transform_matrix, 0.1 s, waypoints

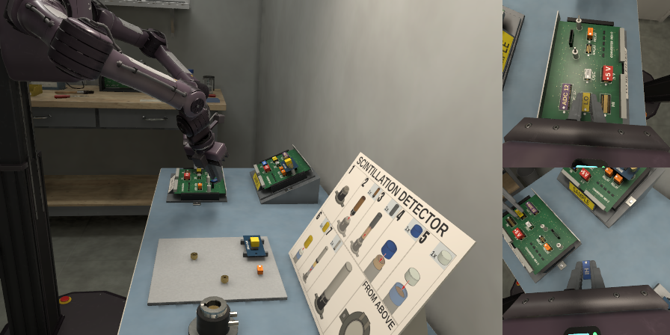R 500 -162 918, 31 40 -86, 79 -61 1, 13. L 454 121 849, 0 -52 -86, -100 1 0, 13. Base. Camera 439 -1280 1321, 14 94 -32, 99 -13 4
right matrix: 0.522 0.793 0.315 0.500 0.684 -0.610 0.401 -0.162 0.509 0.006 -0.860 0.918; gripper: 0.013
left matrix: -0.006 -1.000 -0.001 0.454 -0.856 0.005 -0.518 0.121 0.518 -0.003 -0.856 0.849; gripper: 0.013
base: 0.000 0.000 0.000

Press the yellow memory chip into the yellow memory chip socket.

right matrix: 0.519 0.796 0.310 0.501 0.686 -0.605 0.404 -0.162 0.509 0.003 -0.861 0.918; gripper: 0.000
left matrix: 0.001 -1.000 -0.002 0.453 -0.858 0.001 -0.514 0.121 0.514 0.002 -0.858 0.834; gripper: 0.000
